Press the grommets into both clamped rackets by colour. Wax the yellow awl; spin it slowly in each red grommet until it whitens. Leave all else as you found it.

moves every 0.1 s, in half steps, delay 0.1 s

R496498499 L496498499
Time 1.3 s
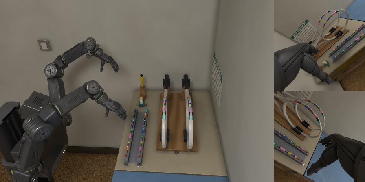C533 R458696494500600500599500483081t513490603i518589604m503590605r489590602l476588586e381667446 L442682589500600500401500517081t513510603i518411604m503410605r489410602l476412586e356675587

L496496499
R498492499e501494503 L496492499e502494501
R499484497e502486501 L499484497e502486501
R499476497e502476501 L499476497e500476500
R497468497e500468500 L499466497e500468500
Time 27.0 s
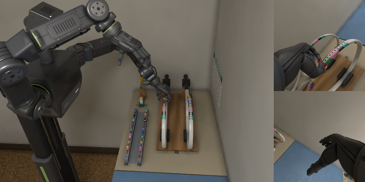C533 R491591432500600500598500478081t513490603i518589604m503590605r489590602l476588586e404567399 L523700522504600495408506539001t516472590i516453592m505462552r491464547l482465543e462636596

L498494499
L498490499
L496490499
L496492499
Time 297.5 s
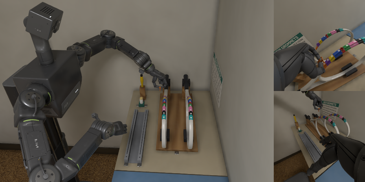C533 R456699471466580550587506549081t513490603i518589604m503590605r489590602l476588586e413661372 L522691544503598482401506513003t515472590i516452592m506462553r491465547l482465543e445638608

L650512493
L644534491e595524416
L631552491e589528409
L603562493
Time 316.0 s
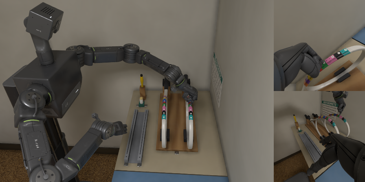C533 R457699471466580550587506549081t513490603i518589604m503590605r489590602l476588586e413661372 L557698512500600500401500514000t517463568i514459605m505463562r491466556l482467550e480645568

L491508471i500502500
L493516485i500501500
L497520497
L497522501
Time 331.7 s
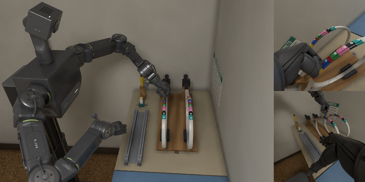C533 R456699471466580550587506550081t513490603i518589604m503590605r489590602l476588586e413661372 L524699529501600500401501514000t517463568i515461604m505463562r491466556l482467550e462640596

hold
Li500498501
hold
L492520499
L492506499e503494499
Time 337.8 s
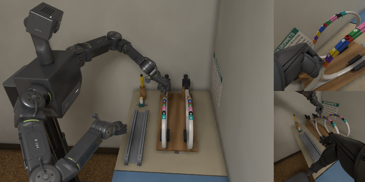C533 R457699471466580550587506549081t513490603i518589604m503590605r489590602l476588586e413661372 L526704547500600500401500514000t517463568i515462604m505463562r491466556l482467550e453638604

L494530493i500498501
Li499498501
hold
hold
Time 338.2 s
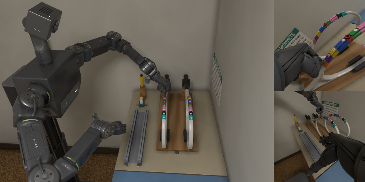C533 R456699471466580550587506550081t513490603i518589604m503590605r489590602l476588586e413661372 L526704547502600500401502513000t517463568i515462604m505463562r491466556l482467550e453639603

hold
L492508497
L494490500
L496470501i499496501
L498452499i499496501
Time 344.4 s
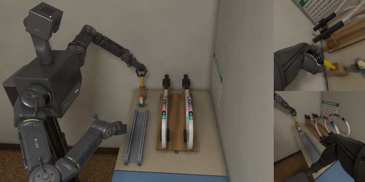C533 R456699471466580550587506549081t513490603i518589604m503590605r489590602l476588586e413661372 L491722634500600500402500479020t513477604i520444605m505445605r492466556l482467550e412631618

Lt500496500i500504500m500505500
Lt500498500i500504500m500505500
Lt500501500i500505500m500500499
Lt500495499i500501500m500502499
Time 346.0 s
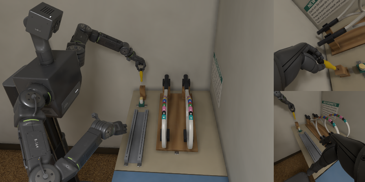C533 R456699471466580550587506550081t513490603i518589604m503590605r489590602l476588586e413661372 L491707634500600500402500479011t513473604i520449605m505450605r492466550l482467545e404627617

L491418448t501488496i499506498r500499499l500499499
L488448421r500499499
L485476403
L485510395e490500498
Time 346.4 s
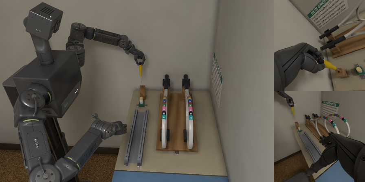C533 R456699471466580550587506550081t513490603i518589604m503590605r489590602l476588586e413661372 L491695630500600500402500479010t513473604i520449605m505450605r492465548l482466543e398625617

L486534399e502512501
L488550421i498506498r499499499e508520503
L492556446
L494542470
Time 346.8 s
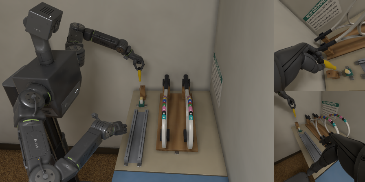C533 R456699471466580550587506550081t513490603i518589604m503590605r489590602l476588586e413661372 L489697613500600500402500479010t513472604i520449605m505450605r492465547l482465543e397625616

L495524485t500493498i499504499m500505498
hold
hold
hold
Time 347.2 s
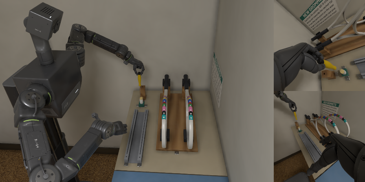C533 R457699471466580550587506549081t513490603i518589604m503590605r489590602l476588586e413661372 L488703610500600500402500479011t513473604i520449605m505450605r491464547l482465543e398627617

hold
hold
L496500499503500497500
L496500499507500494500
L496504499
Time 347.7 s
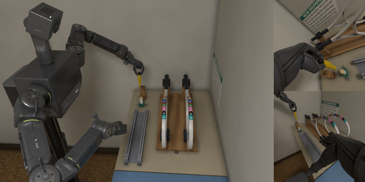C533 R457699471466580550587506549081t513490603i518589604m503590605r489590602l476588586e413661372 L488703610501600500402501479011t513473604i520449605m505450605r491464547l482465543e398627617

L496506499
L496508499
L497510497
L499510497
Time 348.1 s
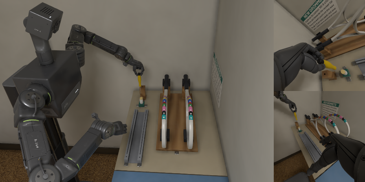C533 R456699471466580550587506549081t513490603i518589604m503590605r489590602l476588586e413661372 L488704610503600502402503479011t513473604i520449605m505450605r491464547l482465543e398628617

L498510499
L496512499
L496512499
L496512499
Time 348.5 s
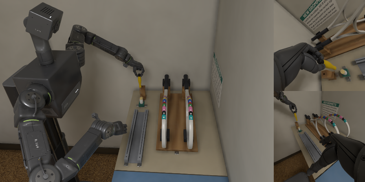C533 R456699471466580550587506549081t513490603i518589604m503590605r489590602l476588586e413661372 L488706610503600503402503479011t513473604i520449605m505450605r491464547l482465543e398629617

L498512499
L498498499t500490497i499505498
L498496499
hold
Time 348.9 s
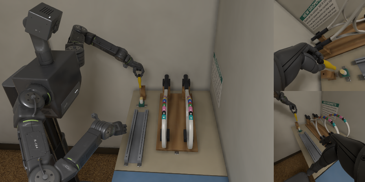C533 R456699471466580550587506549081t513490603i518589604m503590605r489590602l476588586e413661372 L488707609503600503402503479011t513473604i519449605m505451605r491464547l482465543e399629617

hold
hold
hold
L496500499t501489497i499506498m500507497
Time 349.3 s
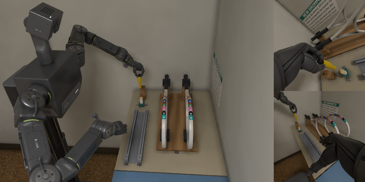C533 R457699471466580550587506550081t513490603i518589604m503590605r489590602l476588586e413661372 L488707610503600503402503479011t512473604i519449605m505450605r491464547l482465543e399629617

L498504499m500506497
L498506499
Lt501488496m500507497
L496506499t501486496i499506498
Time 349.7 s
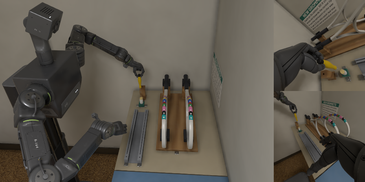C533 R456699471466580550587506549081t513490603i518589604m503590605r489590602l476588586e413661372 L488707610503600503402503479011t512473604i519449605m505451605r491464547l482465543e399629617

Lt502484495i499507498m500508497
Lt502483494i499508497m499509496
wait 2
L498482499t502486495i499507498
L497456497
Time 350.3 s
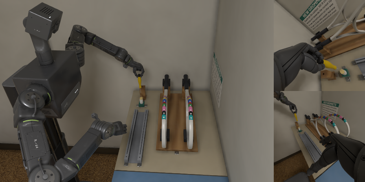C533 R456699471466580550587506550081t513490603i518589604m503590605r489590602l476588586e413661372 L488707609503600503402503479010t512472604i520449605m505450605r491464547l482465543e399629617

L498416487500504500500t502487496i499506498m500508496
L495386473500508500500t501492498i499504499m500505498e465470491
L493370450500514500500
L493364431500518500500t501491498i499505499
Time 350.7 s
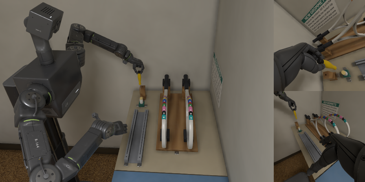C533 R457699471466580549587506550081t513490603i518589604m503590605r489590602l476588586e413661372 L488698608503600502402503480010t513473604i520449605m505451605r491464547l482465543e396626616

L496368413500524500500t501489497i499506498m500506497
L500376400500530500500t501488496
L504384391498534499500e518500502
L509392384498538499500
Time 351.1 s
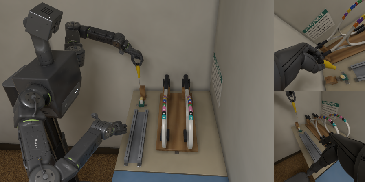C533 R456699471466580550587506550081t513490603i518589604m503590605r489590602l476588586e413661372 L488677597503600503400503491010t513473604i520449605m505451605r491464547l482465543e392622615

L513398377498542499500
L517404372500544500500
L525412367500546500500
L531418364500546500500
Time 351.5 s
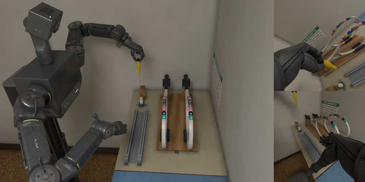C533 R456699471466580550587506550081t513490603i518589604m503590605r489590602l476588586e413661372 L490663581504600502400503509010t513473604i520449605m505451605r491464547l482465543e399623617

L538426363498546499500
L544432363498544499500
L553442362498542499500
L561450363498538499500
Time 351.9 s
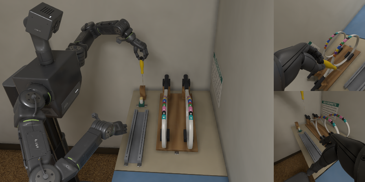C533 R457699471466580550587506549081t513490603i518589604m503590605r489590602l476588586e413661372 L495650560504600501406503533010t513473604i520449605m505451605r491464547l482465543e421626617

Re502500501 L573464365498534499500e668516430
L582476370498530499500e649498420
L592500383501526498500e620478423
L596522401501520498500e597472427
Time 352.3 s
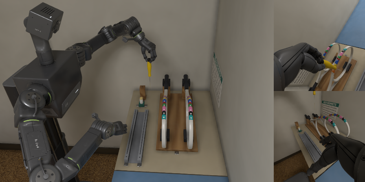C533 R457699471466580550587506549081t513490603i518589604m503590605r489590602l476588586e413661372 L507643536503600499416503553010t513473604i520449605m505451605r491464547l482465543e448630607

L580544432e564486449
L558554459499506497500e538498467
L530546483
L512528496
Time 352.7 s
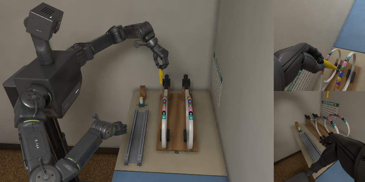C533 R457699471466580550587506549081t513490603i518589604m503590605r489590602l476588586e413661372 L520646524503600500421502561010t513473604i520449605m505451605r491464547l482465543e461627597

hold
Lt500493498i499504498m500505498
hold
Li499504499
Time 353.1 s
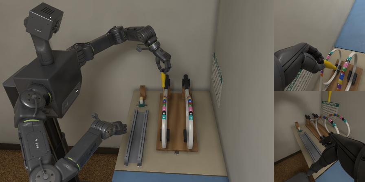C533 R456699471466580550587506549081t513490603i518589604m503590605r489590602l476588586e413661372 L522651522504600499421504561010t513473604i520449605m505451605r491464547l482465543e461628597

Lm500504498
L501500504
L504502508
L505504510
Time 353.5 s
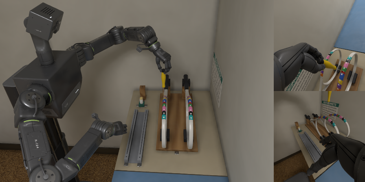C533 R456699471466580550587506549081t513490603i518589604m503590605r489590602l476588586e413661372 L523651522504600499421504561011t512473604i520449605m505451605r491464547l482465543e461628597

L504508508
L501510503
L500512500
L498514499
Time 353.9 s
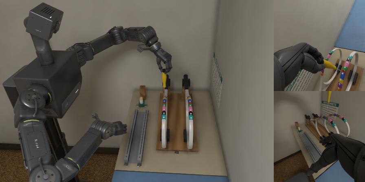C533 R456699471466580550587506549081t513490603i518589604m503590605r489590602l476588586e413661372 L524652524504600499421504561011t512473604i520449605m505451605r491464547l482465543e461628598

L496514499
L494514498503500499500
L495512496
L495512496503500499500
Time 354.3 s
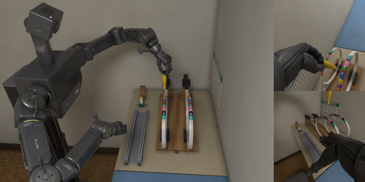C533 R456699471466580550587506550081t513490603i518589604m503590605r489590602l476588586e413661372 L524655524504600499421504561011t512473604i520449605m505451605r491464547l482465543e461629598

L496512494503500499500
L496514494504500499500
L496514494
L496514494
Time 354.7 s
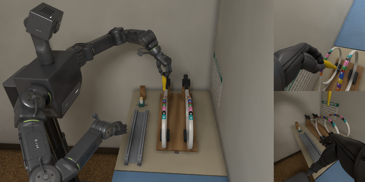C533 R456699471466580550587506549081t513490603i518589604m503590605r489590602l476588586e413661372 L523657523504600501421503561011t512473604i520449605m505451605r491464547l482465543e461630597

L497514497
L496514499
L496514499
L496514499
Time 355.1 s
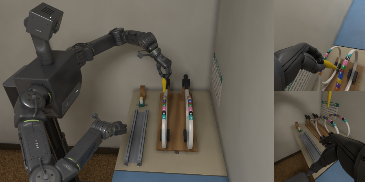C533 R456699471466580550587506550081t513490603i518589604m503590605r489590602l476588586e413661372 L523659522504600502421502561011t512473604i520449605m505451605r491464547l482465543e461630597

L496514499
L498514499
L497514501
L498498499t502491498i499505498m500505498
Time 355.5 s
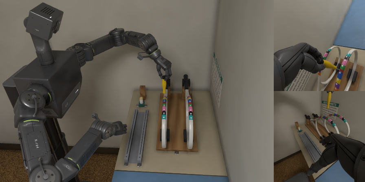C533 R456699471466580550587506550081t513490603i518589604m503590605r489590602l476588586e413661372 L523661522504600502421502561011t512473604i520449605m505451605r491464547l482465543e461631597

Lt502490498
hold
hold
hold
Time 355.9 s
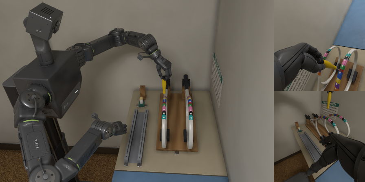C533 R456699471466580550587506549081t513490603i518589604m503590605r489590602l476588586e413661372 L523661522504600502421502561011t513473605i520449605m505451605r491464547l482465543e461631597

L496498501
L496498501500496500500t501490497m500506497
L497502501500472500500t501489496i499506498m500507497
L498506499500444500500t501488496
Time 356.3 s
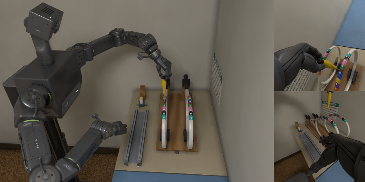C533 R456699471466580550587506550081t513490603i518589604m503590605r489590602l476588586e413661372 L523661522504600502421502561011t513473605i520449605m505450605r491464547l482465543e461631597

L498506499501420498500e524484475
L497506497501414498500t501486496i499507498e528462470
L498506499501468498500t502484495i499508498m499509496e505456493
L498506499500540500500t502483494i499508497
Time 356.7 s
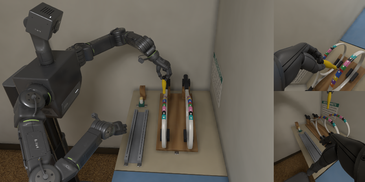C533 R456699471466580550587506550081t513490603i518589604m503590605r489590602l476588586e413661372 L523662522503600503405502531010t512473604i520450605m506450605r491464547l482465543e464629595

L499506504500600500500
L500506506499632502500i498508497
L502504507498644499500
L503504503496648499500e516512485
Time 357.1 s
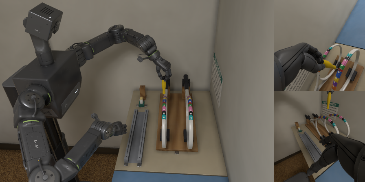C533 R456699471466580550587506550081t513490603i518589604m503590605r489590602l476588586e413661372 L523662522503600504420500560010t512473604i520450605m505451605r491464547l482465543e461626597

L504504501496648499500
L503502497496640499500
L501502498494570498500
L499504497496484499500
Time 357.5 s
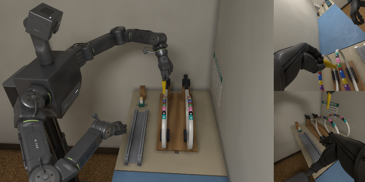C533 R456699471466580550587506549081t513490603i518589604m503590605r489590602l476588586e413661372 L523662523504600501485500599010t512473604i519450605m505451605r491464547l482465543e465628594

L496504501498410499500
L493504502498372499500
L493504502496358499500e468480529
L496504499497354497500
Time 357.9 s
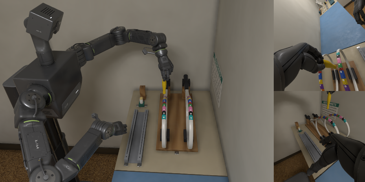C533 R456699471466580550587506550081t513490603i518589604m503590605r489590602l476588586e413661372 L524662522504600501471500596010t512473604i519450605m505451605r491464547l482465543e463628596

L499504496497352497500
L502504494497362497500e533468463
L501504496498430495500
L500502500497518497500
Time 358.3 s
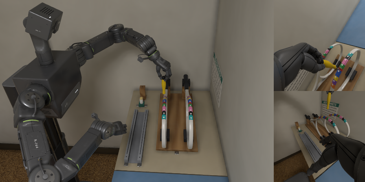C533 R456699471466580550587506550081t513490603i518589604m503590605r489590602l476588586e413661372 L523662523502600504412500548010t512473604i519450605m505451605r491464547l482465543e463624596

L499504504499590497500
L497504508500628500500
L500504506498642499500
L503504503498648499500
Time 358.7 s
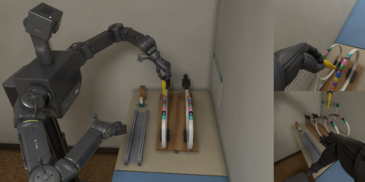C533 R456699470466580550587506550081t513490603i518589604m503590605r489590602l476588586e413661372 L523662522503600503415501553010t512473604i519450605m505451605r491464547l482465543e461624597

L504504499496650499500e539516463
L503504497496646499500
L501502496494610500500
L499502497494568500500
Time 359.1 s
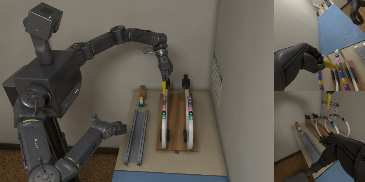C533 R456699471466580550587506549081t513490603i518589604m503590605r489590602l476588586e413661372 L523662523504600501486500599010t512473604i519450605m505451605r491464547l482465543e465627594

Lt503483494m500510495
hold
hold
hold
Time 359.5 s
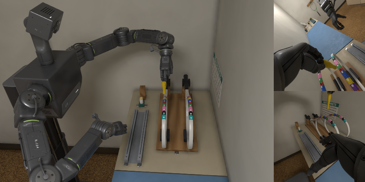C533 R456699471466580550587506549081t513490603i518589604m503590605r489590602l476588586e413661372 L523662522504600497515502599010t513473604i519450605m506451605r491464547l482465543e469628590

L500506500500458500500e482494521
L500508500500416500500
L497508501500382500500
L493508502498370499500
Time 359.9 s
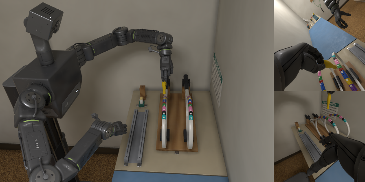C533 R457699471466580550587506550081t513490603i518589604m503590605r489590602l476588586e413661372 L524663522504600499499501600010t513473604i520450605m506451605r491464547l482465543e466627592

L494506500498364499500e466476530
L496506499497364497500
L499506496497362497500
L501506496497376497500
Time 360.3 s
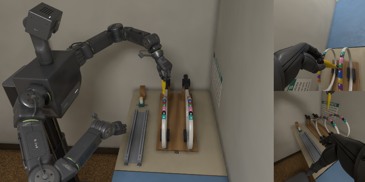C533 R456699471466580550587506550081t513490603i518589604m503590605r489590602l476588586e413661372 L523663523504600503434500575010t513473604i519450605m506451605r491464547l482465543e460624598

L501504498497446497500
L500506500499530497500
L499506502500598500500
L500506506500630500500
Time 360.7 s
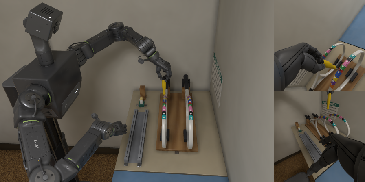C533 R456699470466580550587506550081t513490603i518589604m503590605r489590602l476588586e413661372 L523663522503600503410502543010t513473604i519450605m506451605r491464547l482465543e462622596

L501506504498642499500e512518491
L504506501494632498500
L503506499494562498500
L501506498496476499500
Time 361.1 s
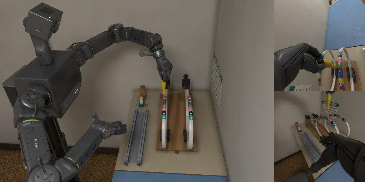C533 R456699471466580550587506549081t513490603i518589604m503590605r489590602l476588586e413661372 L523663523504600502459500591010t514473604i519450605m506451605r491464547l482465543e462625596

L498506499498406499500
L494506500498370499500e486478510
L494506500499358497500
L499506497498366495500
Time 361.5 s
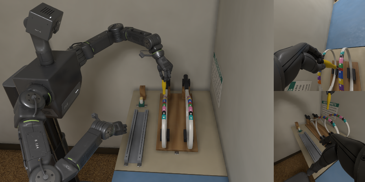C533 R456699471466580550587506550081t513490603i518589604m503590605r489590602l476588586e413661372 L523663523503600503437500578010t513473604i519450605m506451605r491464547l482465543e460624598

L503506497498440495500t501482494i499507498
L504506499497526497500
L501506503500596500500
L498506506500630500500e492516510
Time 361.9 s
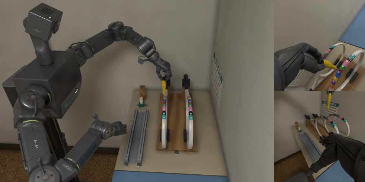C533 R456699470466580550587506550081t513490603i518589604m503590605r489590602l476588586e413661372 L523663522504600503408502540010t513473604i520450605m506451605r491464547l482465543e462622596

L500506506498642499500
L501506503496632499500
L503506499494560498500
L501506496496476499500
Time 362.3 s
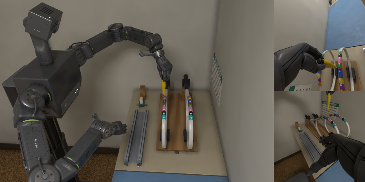C533 R456699471466580550587506549081t513490603i518589604m503590605r489590602l476588586e413661372 L523663523504600502459500591010t513473604i520450605m506451605r491464547l482465543e462624596

L498506499498406499500e479484518
L494506500498370499500
L494506500497358497500
L499506497497366497500
